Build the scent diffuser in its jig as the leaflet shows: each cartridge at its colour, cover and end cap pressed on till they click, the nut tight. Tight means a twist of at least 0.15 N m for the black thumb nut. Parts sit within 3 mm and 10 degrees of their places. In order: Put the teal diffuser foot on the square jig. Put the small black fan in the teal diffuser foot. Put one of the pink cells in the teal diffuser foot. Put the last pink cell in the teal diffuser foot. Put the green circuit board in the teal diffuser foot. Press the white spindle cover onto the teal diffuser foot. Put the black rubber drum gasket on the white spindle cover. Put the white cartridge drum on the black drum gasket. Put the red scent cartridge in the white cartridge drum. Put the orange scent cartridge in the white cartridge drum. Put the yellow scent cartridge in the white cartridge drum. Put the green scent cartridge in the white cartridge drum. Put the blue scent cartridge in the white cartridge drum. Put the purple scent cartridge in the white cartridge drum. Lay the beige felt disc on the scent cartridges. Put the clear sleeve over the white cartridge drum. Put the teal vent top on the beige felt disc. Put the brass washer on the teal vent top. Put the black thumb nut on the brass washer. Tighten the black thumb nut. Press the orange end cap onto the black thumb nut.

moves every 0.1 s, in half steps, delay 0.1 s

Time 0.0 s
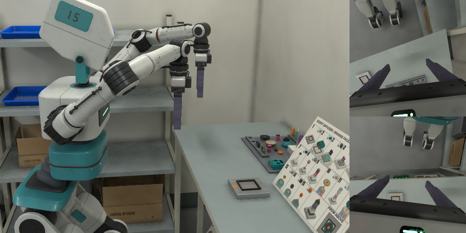C519 R504628608500600500503500600128e462574547 L527623691500600500502500600128e461572723

hold
R500496500 L500496500
R500486500e500486500 L500486500e500486500
R500472500e500470500 L500472500e500470500
R500460500e500460500 L500460500e500460500
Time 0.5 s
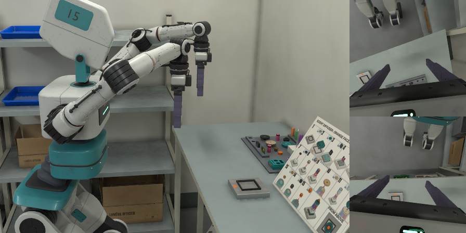C519 R504625608500600500503500600128e462571547 L527619691500600500502500600128e461569723

R500452500e500458502 L500452500e500458498
R500450500e500458502 L500450500e500458496
R500456500e500460502 L500456500e500460498
R500460500e500460500 L500460500e500462500
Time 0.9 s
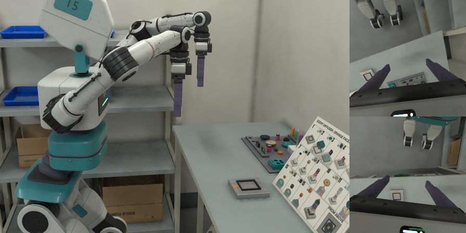C519 R504614608500600500503500600128e462561547 L527609691500600500502500600128e461559722

R500462500e500460500 L500462500e500460500
R500462500e500460500 L500462500e500460500
R500462500e500460500 L500462500e500460500
R500462500e500460500 L500462500e500460502
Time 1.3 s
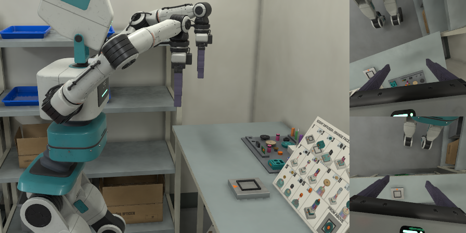C519 R504606608500600500503500600128e462552548 L527600691500600500502500600128e461550722

R500460500e500460500 L500460500e500460500
R500462500e500462500 L500460500e500460500
R500462500e500462500 L500462500e500462500
R500466500e500462498 L500466500e500462502
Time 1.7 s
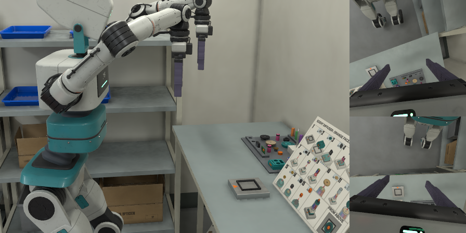C519 R504597608500600500503500600128e462544548 L527591691500600500502500600128e461542722

R500474500e502464496 L500474500e500464506
R500486500e502480496 L500488500e500478504
hold
hold
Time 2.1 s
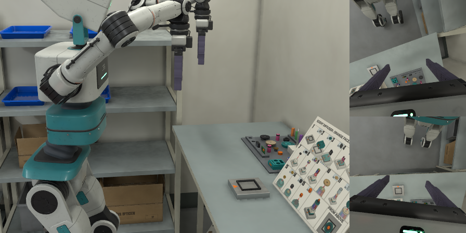C519 R504593608500600500503500600128e462539547 L527588691500600500502500600128e461537723

R500498500
L500496500
hold
B500500507
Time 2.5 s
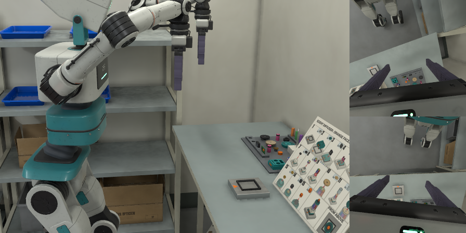C519 R504593608500600500503500600128e462539547 L527588691500600500502500600128e461537723

B500500523
R500500502 B500500540
R500500504 L498500506 B500500549
B500500548
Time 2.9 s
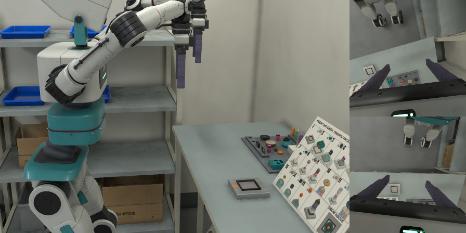C519 R506593617500600500494500600128e467539551 L522588702500600500494500600128e455537727

L500500500 B500500538
B500500520
L501500496 B505500504
B516500498
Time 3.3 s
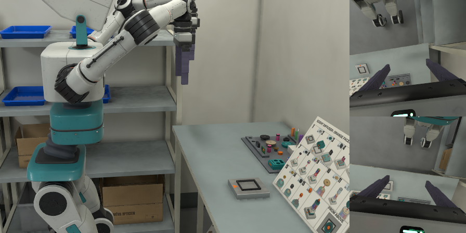C519 R507593628500600500485500599128e476539560 L515588714500600500484500599128e444537733

L505500497 B529500499
L508504502 B542500500
B551500500
B557500500
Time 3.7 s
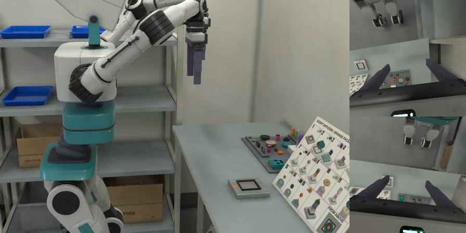C519 R521593630500600500485500599128e488539562 L530588715500600500485500599128e456537735

B560500499
B559500499
B553500500
B545500500
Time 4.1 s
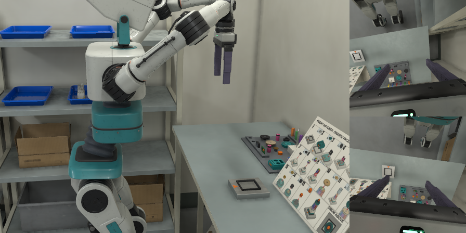C519 R547594633500600500485500599128e513539565 L556588719500600500485500599128e482537738

B534500500
B522500500
hold
B501500495
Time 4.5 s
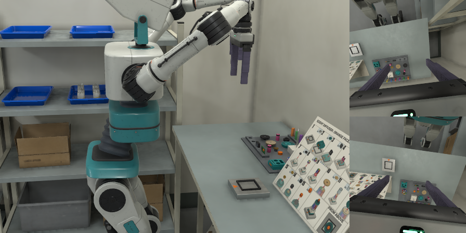C519 R561594635499600500485500599128e530539568 L570588721500600500485500599128e499537741

B499500487
B499500477
R503502496 L504502499 B500500468
L500500498 B501500460
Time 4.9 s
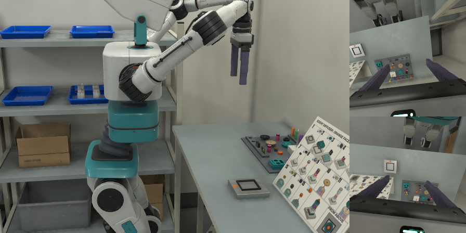C519 R559594628500600500492500600128e524539563 L574588713500600500491500600128e505537737

B501500452
L500500498 B500500444
R500500498 B500500438
L500498498 B500500433
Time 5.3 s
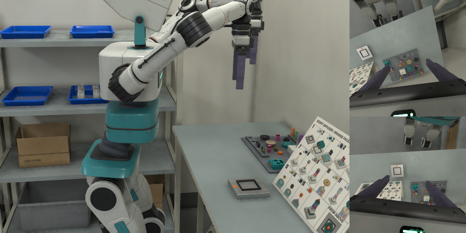C519 R555593610500600500508500600128e510539551 L584588691500600500508500600128e520537727

B500500428
L500500498 B500500425
L500500498 B500500422
B500500421
